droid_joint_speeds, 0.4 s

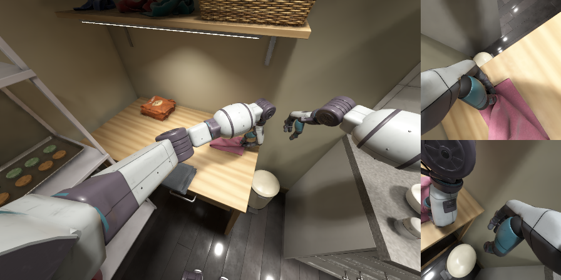R joints 82 59 -77 102 56 -55 38, 749 -285 983, -1 1 -100, 98 21 -1, 37, tips 21 29 153, 30 87 155, 6 87 155. L joints 74 4 -66 63 51 -94 -49, 736 -66 863, 11 61 -78, 13 77 62, 0, tips 22 -49 152, 30 -69 154, 6 -68 153. Torso joints 532. Base. Head 12 48. Camera 151 16 1507, 66 14 -74, 21 -98 0

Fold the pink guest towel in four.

[0.00, 0.00, 0.00, 0.00, 0.00, 0.00, 0.00, 0.69, 0.000, 0.000, 0.000, 0.000, 0.000, 0.000, 0.000, 0.000, 0.000, 0.02, -0.04, -0.02, -0.02, -0.02, -0.04, 0.02, 0.88, -0.001, 0.011, 0.002, 0.000, -0.011, 0.001, 0.000, -0.011, 0.001, 0.000, 0.000, 0.000, 0.000, 0.00, 0.00]
